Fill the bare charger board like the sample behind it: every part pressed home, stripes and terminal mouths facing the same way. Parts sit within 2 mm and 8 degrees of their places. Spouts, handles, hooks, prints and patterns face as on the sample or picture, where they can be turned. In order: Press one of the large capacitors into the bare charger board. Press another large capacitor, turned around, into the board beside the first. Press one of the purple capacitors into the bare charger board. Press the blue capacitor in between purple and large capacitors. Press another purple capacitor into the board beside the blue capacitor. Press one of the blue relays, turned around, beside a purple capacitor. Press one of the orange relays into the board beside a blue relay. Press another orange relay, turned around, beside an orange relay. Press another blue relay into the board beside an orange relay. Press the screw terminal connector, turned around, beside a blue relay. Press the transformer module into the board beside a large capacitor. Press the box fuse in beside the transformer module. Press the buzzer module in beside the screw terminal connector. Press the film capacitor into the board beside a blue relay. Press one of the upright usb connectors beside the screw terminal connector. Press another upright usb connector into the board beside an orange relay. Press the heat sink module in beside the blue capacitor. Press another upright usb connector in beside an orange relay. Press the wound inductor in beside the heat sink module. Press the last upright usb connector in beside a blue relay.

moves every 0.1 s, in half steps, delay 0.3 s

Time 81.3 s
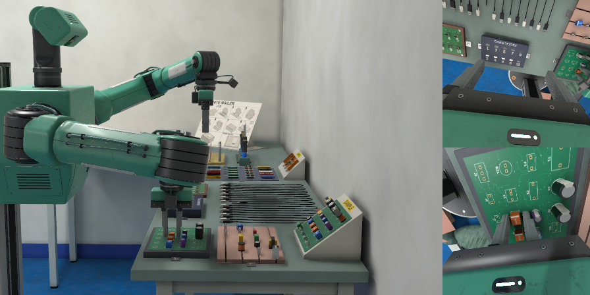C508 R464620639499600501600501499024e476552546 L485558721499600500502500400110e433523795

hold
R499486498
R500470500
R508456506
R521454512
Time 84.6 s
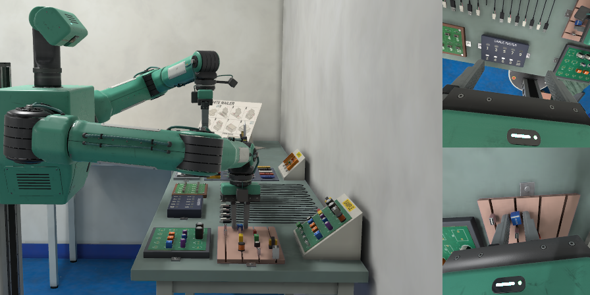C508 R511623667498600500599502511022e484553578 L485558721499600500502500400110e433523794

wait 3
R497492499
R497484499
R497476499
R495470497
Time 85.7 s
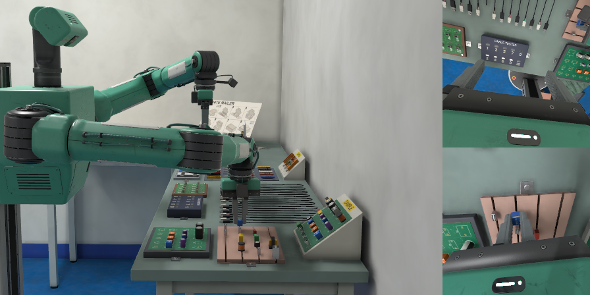C508 R510617666498600500599502511014e484550576 L485558721499600500502500400110e433523794

R412482467500506500500
R407494464501506502500
R405500465501506502500
R405500465500508500500e492498467
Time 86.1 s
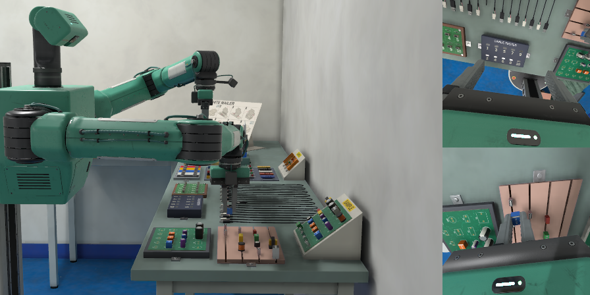C508 R501609663499600500600501509014e484545571 L485558721499600500502500400110e433523794

R403502465498508501500e493496471
R408508468499506503500e494504473
R424528471501504502500e493518479
R443542478501504502500
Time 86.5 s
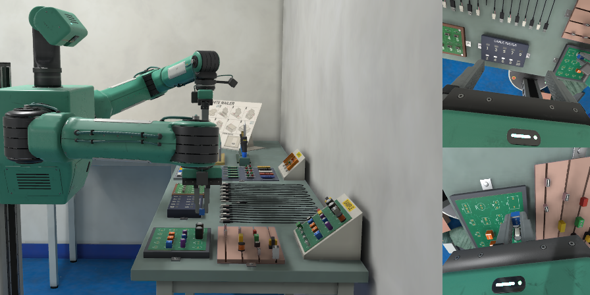C508 R479608654500600500600500503014e481544560 L485558721499600500502500400110e433523795

R467540487
R487530493500500500500
R497514497
hold
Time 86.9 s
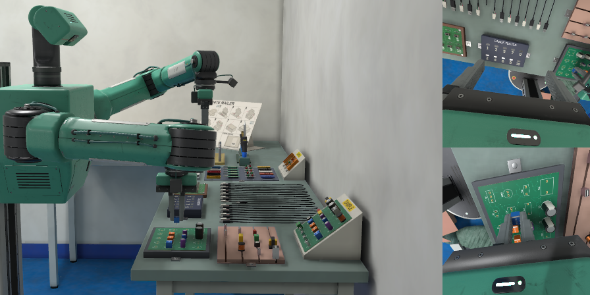C508 R464615649498600500600502499014e480549557 L485558721499600500502500400110e433523795

hold
R497504499
R499510498
R499510498
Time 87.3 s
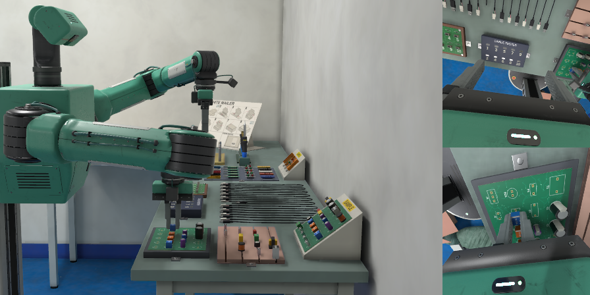C508 R463618648499600500600501499014e480550557 L485558721499600500502500400110e433523795

R499508496
R497512499
R498518501
R498528501
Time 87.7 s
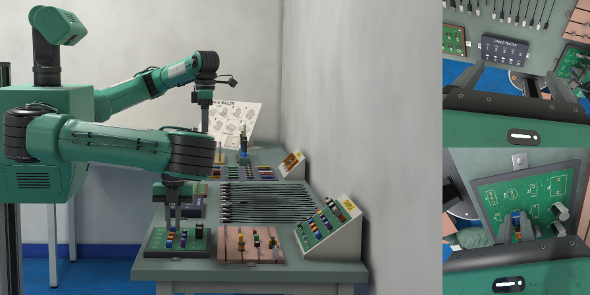C508 R463619648499600500600501499014e480551557 L485558721499600500502500400110e433523795

R499538498
R499538498
hold
hold
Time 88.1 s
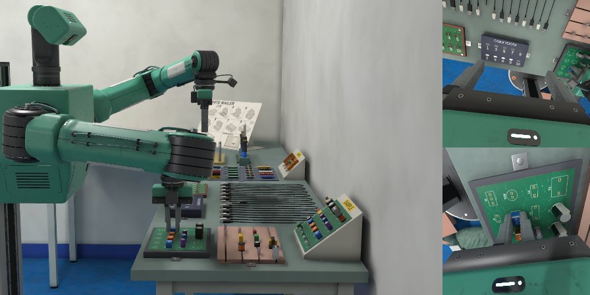C508 R463621648499600500600501499014e480552557 L485557721499600500502500400110e433523794

hold
R499516498500500500500
R499502498500500500510
R499498498
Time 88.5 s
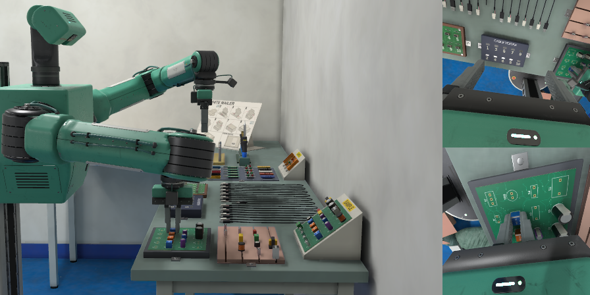C508 R463621648499600500600501499014e480552557 L485558721499600500502500400110e433523794

hold
R496494499
hold
hold
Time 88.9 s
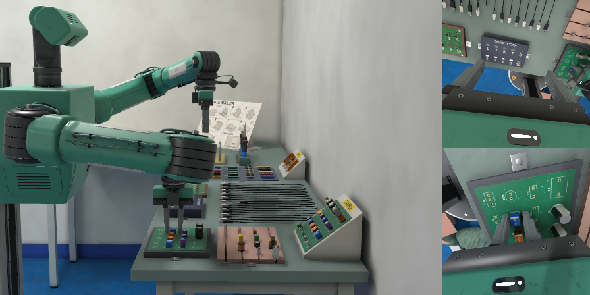C508 R464621648499600500600501499024e480552557 L485558721499600500502500400110e433523795

hold
R499486498
R499470498500504500500
R510458497500516500500
R525456494499534498496e499470490
